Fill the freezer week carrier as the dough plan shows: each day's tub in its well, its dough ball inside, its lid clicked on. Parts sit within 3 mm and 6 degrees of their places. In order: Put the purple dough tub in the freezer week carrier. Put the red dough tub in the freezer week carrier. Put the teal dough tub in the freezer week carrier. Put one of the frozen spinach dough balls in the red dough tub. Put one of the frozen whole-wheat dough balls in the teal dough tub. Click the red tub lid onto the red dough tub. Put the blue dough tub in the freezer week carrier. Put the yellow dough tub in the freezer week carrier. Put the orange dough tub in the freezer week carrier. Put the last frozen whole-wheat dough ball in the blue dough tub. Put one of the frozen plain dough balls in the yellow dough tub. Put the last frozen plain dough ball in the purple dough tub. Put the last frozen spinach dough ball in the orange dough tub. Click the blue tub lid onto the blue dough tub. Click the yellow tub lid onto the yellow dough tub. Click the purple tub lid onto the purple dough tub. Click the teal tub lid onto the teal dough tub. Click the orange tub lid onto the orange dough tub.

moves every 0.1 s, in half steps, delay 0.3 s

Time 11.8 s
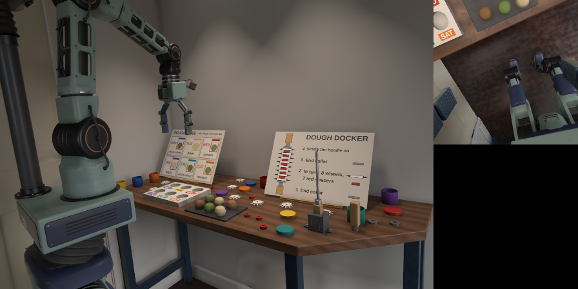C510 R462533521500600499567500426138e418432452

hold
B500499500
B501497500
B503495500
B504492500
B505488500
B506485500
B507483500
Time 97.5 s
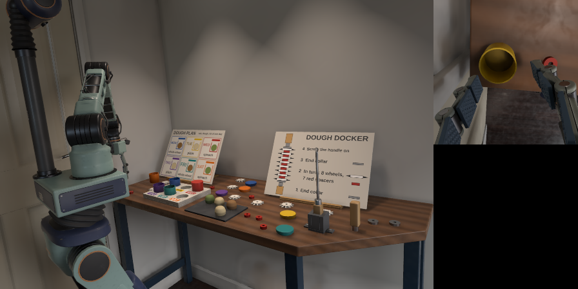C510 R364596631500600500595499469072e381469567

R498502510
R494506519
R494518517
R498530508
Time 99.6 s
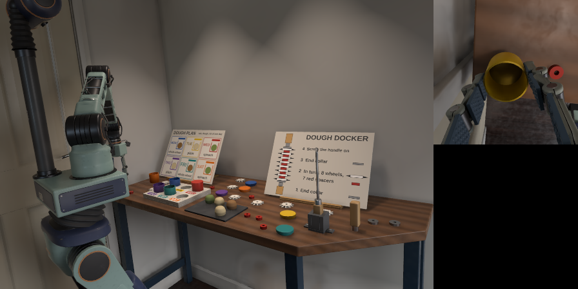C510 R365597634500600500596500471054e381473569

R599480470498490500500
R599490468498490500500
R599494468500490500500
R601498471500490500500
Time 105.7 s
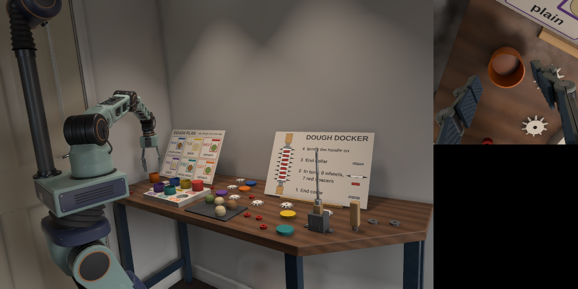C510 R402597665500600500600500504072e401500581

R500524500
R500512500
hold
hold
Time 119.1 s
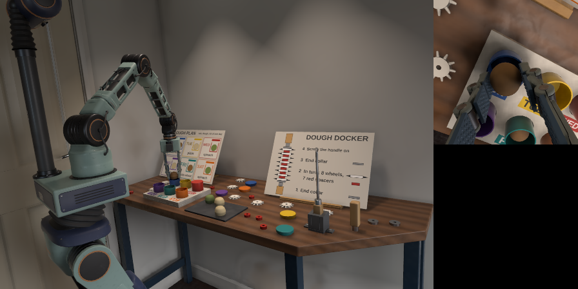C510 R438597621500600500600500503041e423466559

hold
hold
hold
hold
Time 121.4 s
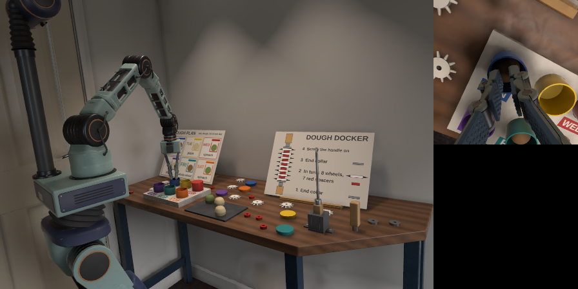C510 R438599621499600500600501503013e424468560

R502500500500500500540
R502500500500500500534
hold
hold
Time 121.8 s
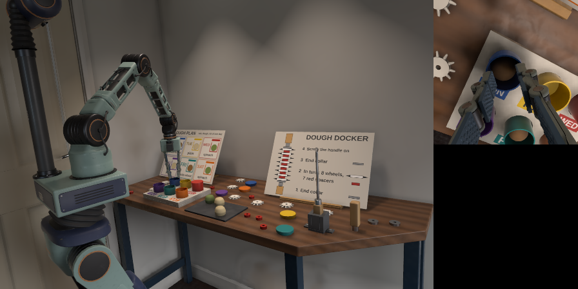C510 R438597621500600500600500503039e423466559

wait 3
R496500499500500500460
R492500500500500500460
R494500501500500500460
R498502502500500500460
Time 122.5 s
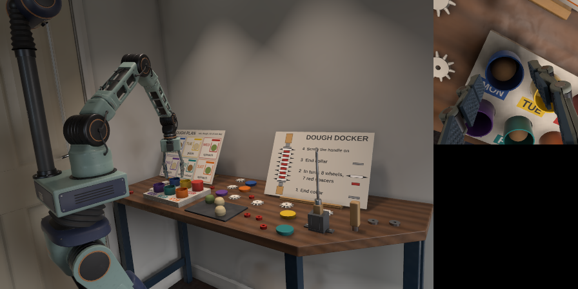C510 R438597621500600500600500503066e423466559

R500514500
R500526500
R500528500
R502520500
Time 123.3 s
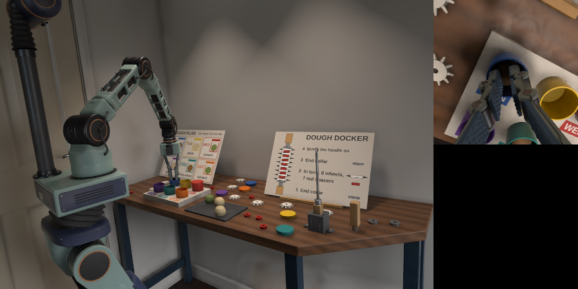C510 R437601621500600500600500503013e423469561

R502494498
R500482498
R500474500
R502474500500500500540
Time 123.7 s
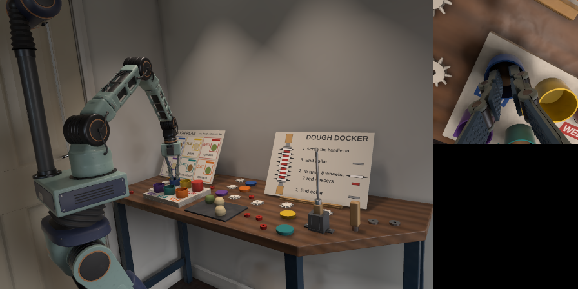C510 R438602621500600500600500503013e424469561

R502484500500500500540
R500496500500500500540
R500500500498500500540
R500500500498500500533
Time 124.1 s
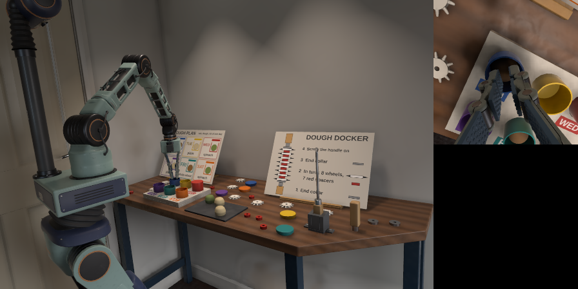C510 R438597621500600500600500503014e424467559

R500500500500500500500
hold
hold
hold
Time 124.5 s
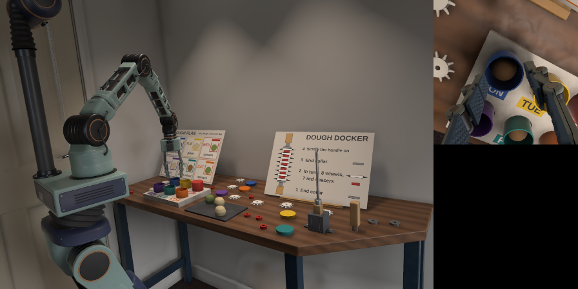C510 R438597621500600500600500503066e423466559

hold
R503488497
R507474487500502500490
R520466465500506500500
R533468444500508500500
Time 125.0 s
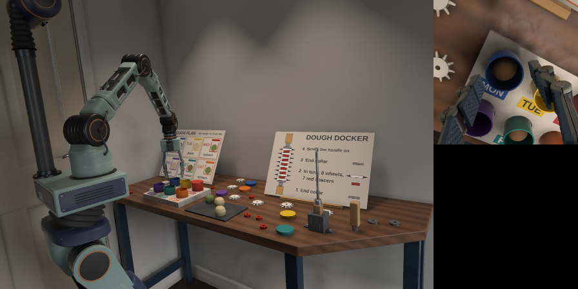C510 R438596621500600500600500503066e423466559

R543478424500508500500
R549490415500508502500
R552498411500508502500
R553502409498508500500
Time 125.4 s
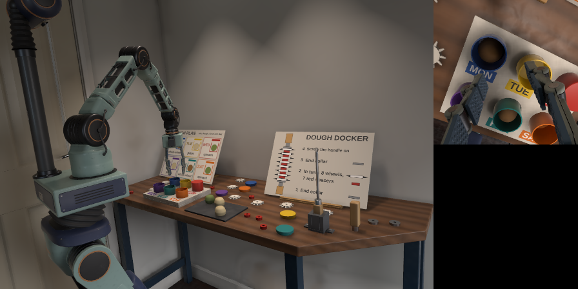C510 R444590612500600500600500499056e424460553

R550506411498508500500
R550508411498510500500
R553508409500510500500
R550508411500508500500
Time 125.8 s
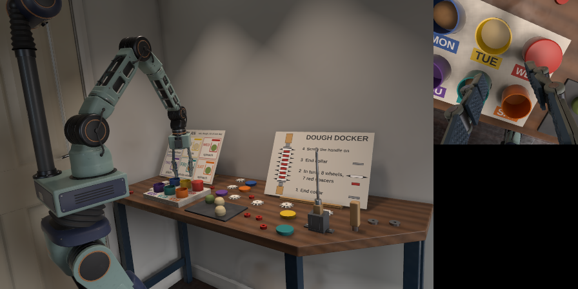C510 R455589592500600500600500493056e429453542

R550508411498508500500
R550508411498510500500
R551508409498510500500
R553508409498508500500
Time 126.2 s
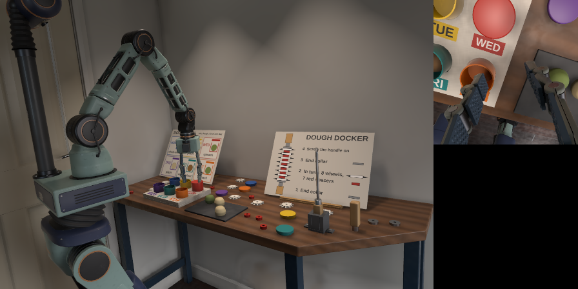C510 R466591573500600501599500486056e434450532

R553508409498508500500
R550508413500510500500
R550508411500510500500
R550508411498508500500
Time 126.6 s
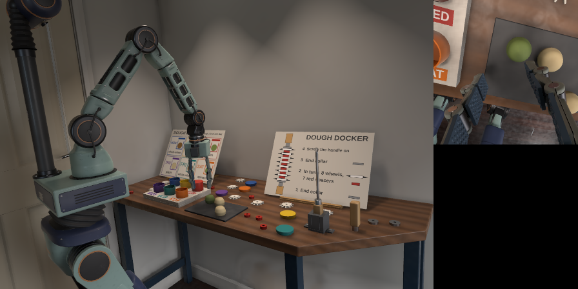C510 R478593553500600500598500479056e440450523

R549510417498508500500
R540514429500508500500
R530514447
R520512465498502498500
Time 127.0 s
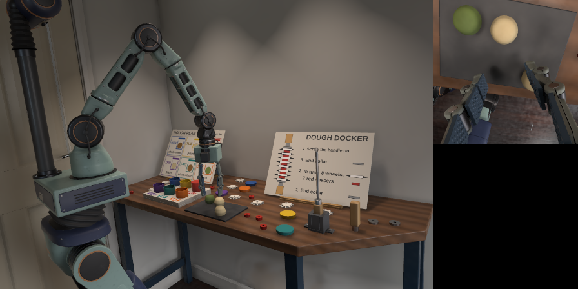C510 R489595534500600500596500473056e446451513

R507508485498502498500
hold
R500500500
hold
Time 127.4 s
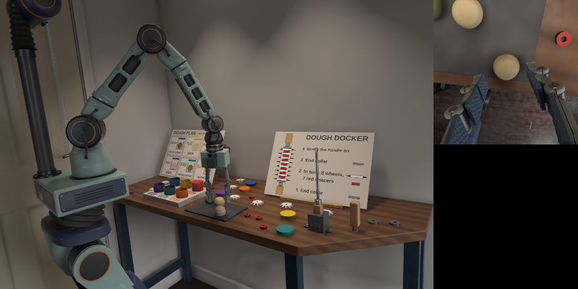C510 R495598524500600500595500469056e451453506

R502502500
R502512500
R500524502
R500536502
R500542500
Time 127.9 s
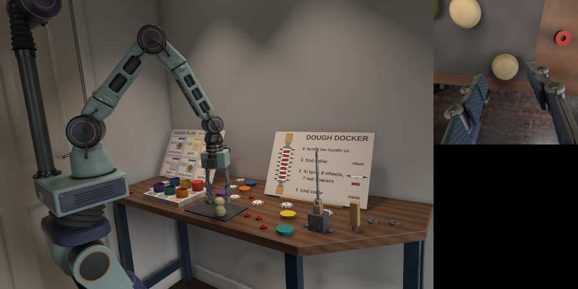C510 R495598523500600500595500469056e451453507

R500538500
R500528502500500500484
R500516502
R500510500
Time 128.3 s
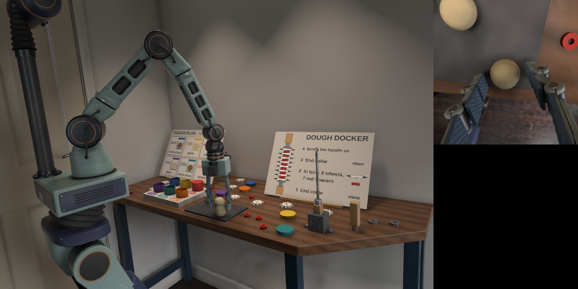C510 R495606524500600500595500469056e456458508

hold
hold
hold
R500502500500500500497
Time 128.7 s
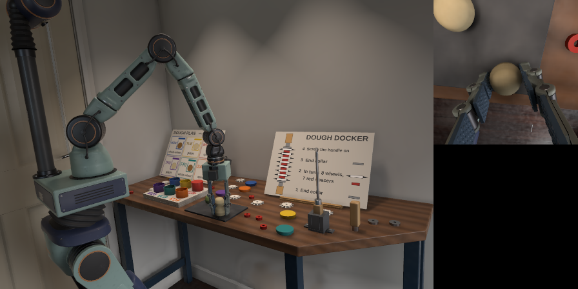C510 R495609524500600500595500469041e459461509

R500502500500500500496
R500502500500500500490
R500502500500500500504
hold
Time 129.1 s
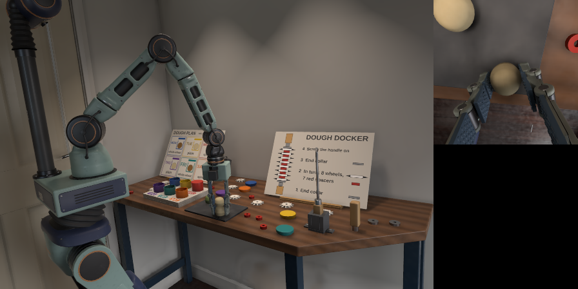C510 R495609524500600500595500469039e459461509

hold
R500500500500500500497
hold
hold
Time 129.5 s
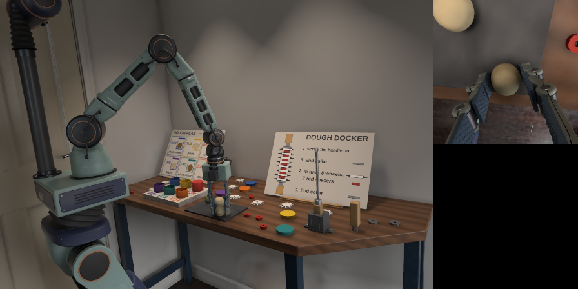C510 R495610524500600500595500469043e459461509

hold
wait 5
R500486500
R500468502
R494444509500494500500
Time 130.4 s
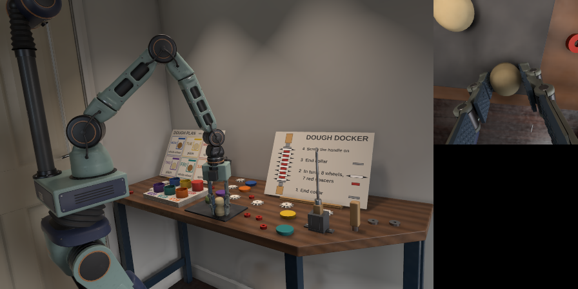C510 R495610524500600500595500469040e459461509

R489428520500490500500
R478430544500488500500
R466444570500486502500
R459462585500484502500
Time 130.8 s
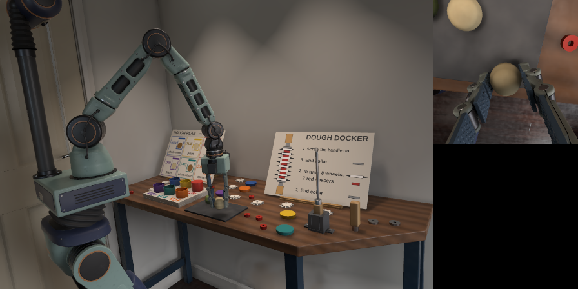C510 R494601525500600500596500472040e454456508

R456478589500484500500
R453488594500484500500
R453494594500484502500
R455498595500484502500
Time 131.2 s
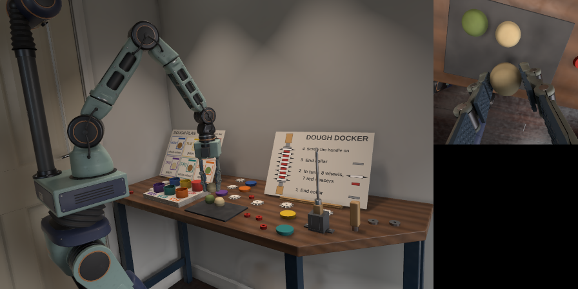C510 R487590540500600500598500482040e444449512

R455500595502486500500
R453500594502486500500
R455498595500484500500
R455498595500484500500
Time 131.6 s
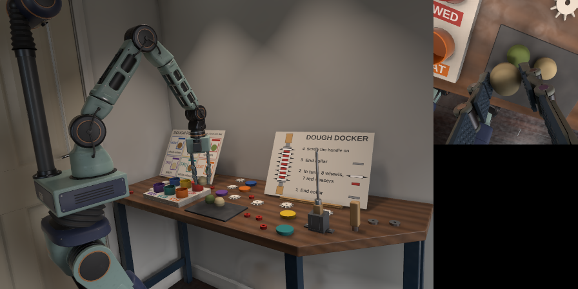C510 R477589561500600499600500494040e440449522

R453500592502486500500
R455500593502486500500
R455500593502484500500
R458504589502484500500
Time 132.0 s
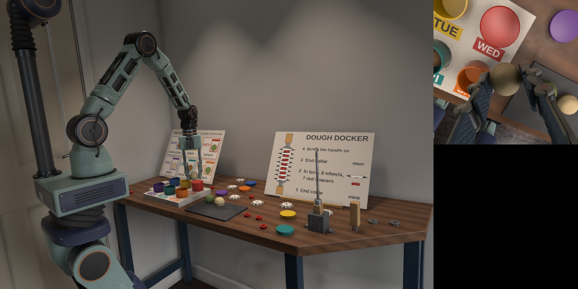C510 R466588582500600499600500506040e436451532

R461508575500488500500
R472510555500492500500
R482510537502494498500
R493506515
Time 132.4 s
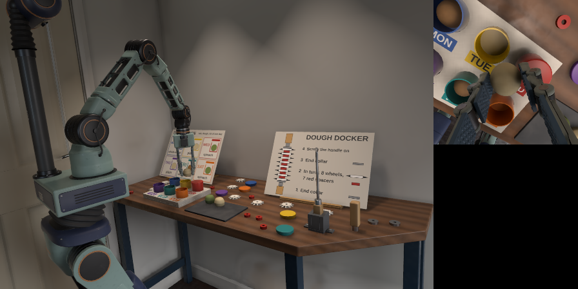C510 R456589603500600499598500518040e433458545

R499502506502498500500
hold
hold
hold
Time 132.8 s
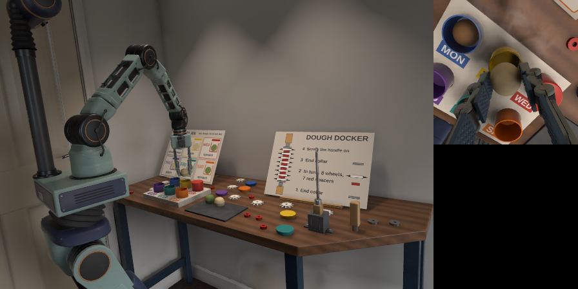C510 R453591608500600500598500520040e432460548

R498506500
R498516500
R500524500
R500526500
R500520500
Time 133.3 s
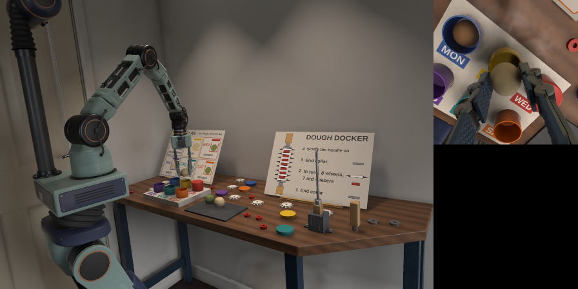C510 R453591608500600500598500521040e433460548

R500514500
R502508500
R500504500500500500540
R500500500500500500540
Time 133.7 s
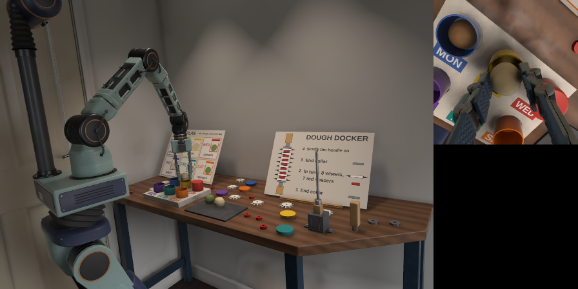C510 R453596608500600500598500521040e434463550

R500500500500500500540
R500500498500500500537
hold
hold
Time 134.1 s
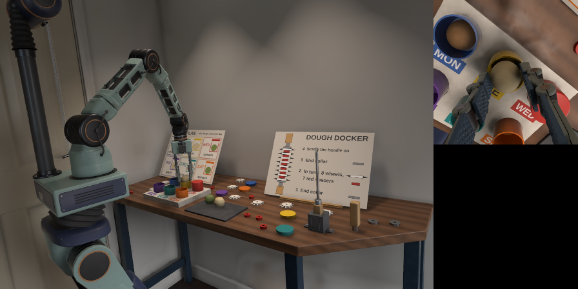C510 R453598608500600500598500521053e434464550

hold
hold
hold
hold
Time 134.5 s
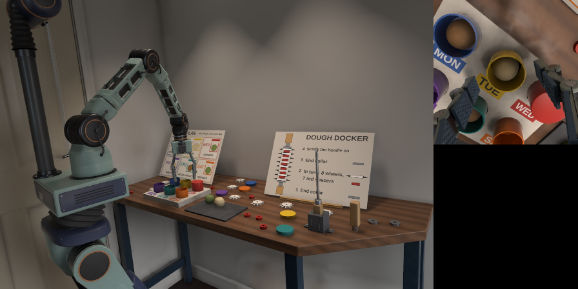C510 R453598607500600500598500521084e434464550

hold
R502484498500502500500
R508470490500502500472
R524466464500504500500
R540470439500506500500
R554480420500508500500
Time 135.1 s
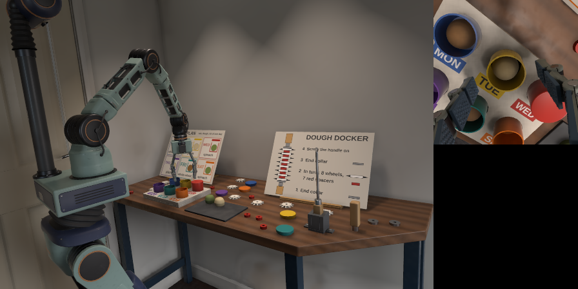C510 R454595607500600500598500520084e433461548

R560494411500510500500
R563506409500510500500
R565510410498508500500
R563510409498508502500
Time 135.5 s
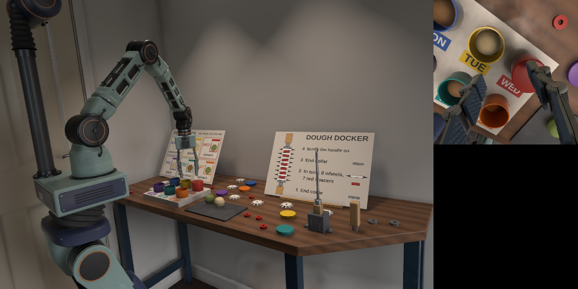C510 R461590596500600501599500516056e435456540

R563512409500508500500
R562512411500508500500
R560514411498508500500
R558516414498508500500
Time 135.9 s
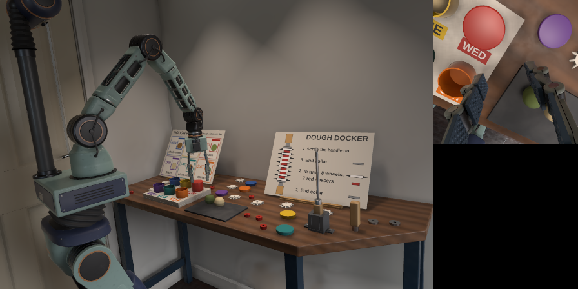C510 R477592573500600501600500509056e444454527

R552516423498508500500
R539516443500506500500
R524514466500504500500
R511510486
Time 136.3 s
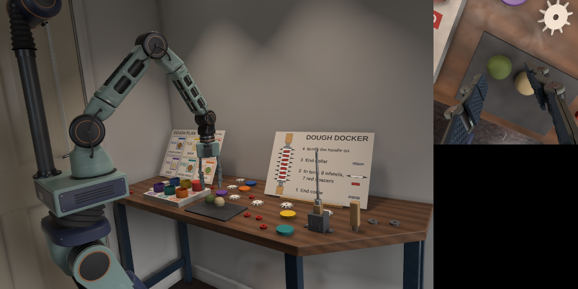C510 R488595557500600500600500503056e449455521

hold
R500500500
hold
R500502500
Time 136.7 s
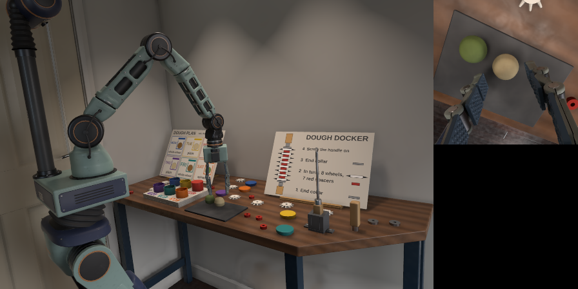C510 R495598548499600500600501500056e453457516

R498512500
R498524502
R498536502
R500542502
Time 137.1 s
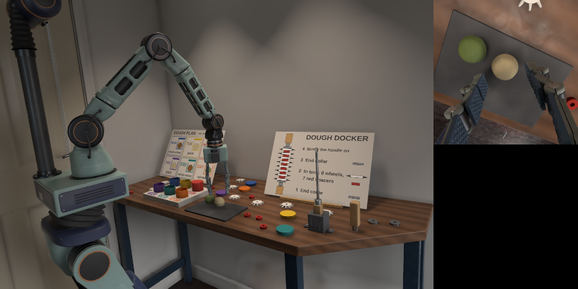C510 R495599548500600500600500500056e453458517

R500536500
R500526500500500498484
R500518500
R500512500
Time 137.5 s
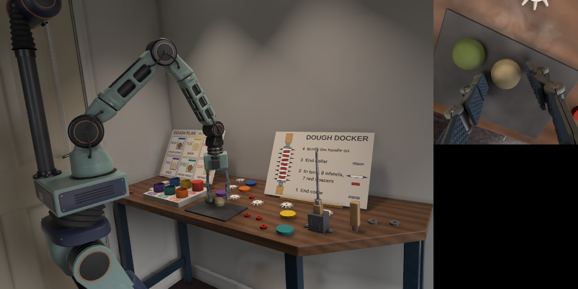C510 R494606548499600500600501500056e456462519

hold
hold
hold
hold
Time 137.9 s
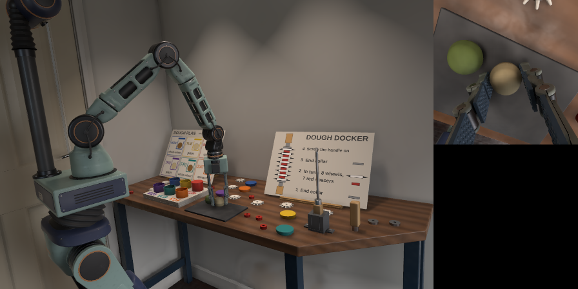C510 R494609548500600500600500500041e458464520

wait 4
R500488500
R498470500
R493446505
R483430511
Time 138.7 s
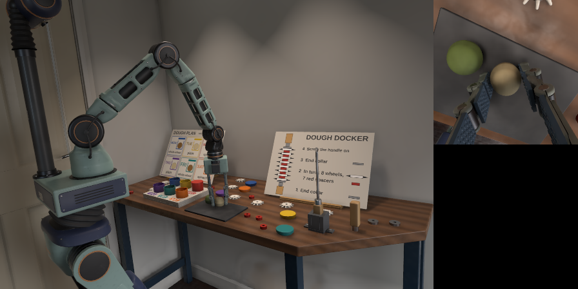C510 R494609548500600500600500500040e458464520

R463432529
R441442546500498502500
R426460556
R424476559
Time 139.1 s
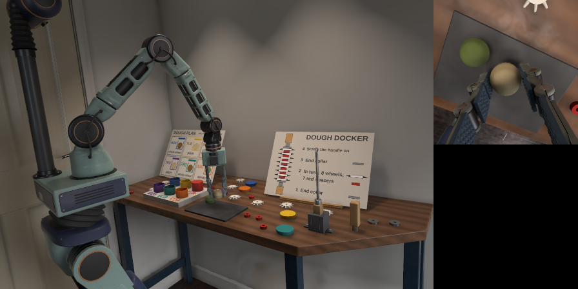C510 R492597550501600500600499500040e449454518

R421488561
R419494560
R417498562500498500500
R419498562
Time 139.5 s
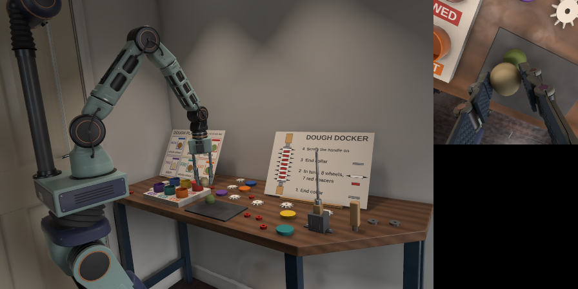C510 R478589561500600500600500501040e441450522

R417498562
R417498562502498502500
R419500562
R419500562
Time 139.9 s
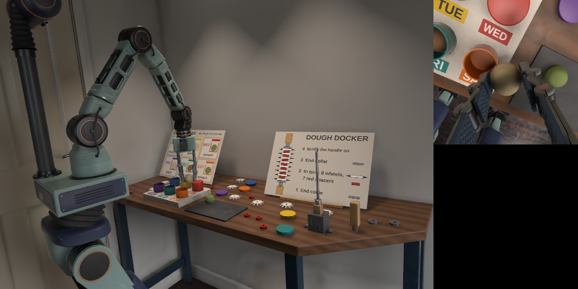C510 R460589574501600500600499502040e432448530

R417500562
R419500560
R424504557
R432508551500498502500
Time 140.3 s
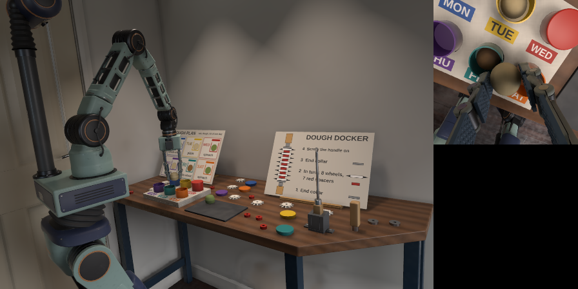C510 R442588587500600500600500502040e424448537

R451510536
R471510522
R488506510
hold
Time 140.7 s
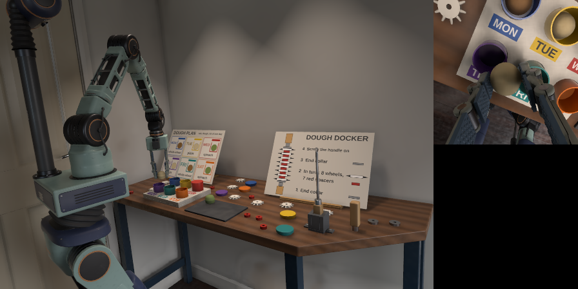C510 R424590600500600499600500503040e416451547

hold
hold
R500508500
R502516500
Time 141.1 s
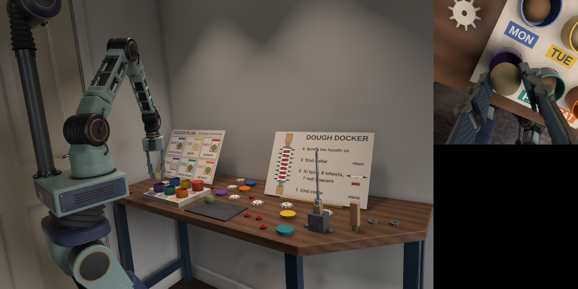C510 R421591602500600500600500503040e415452548

R502524500
R500526500
R500522500
R500514500
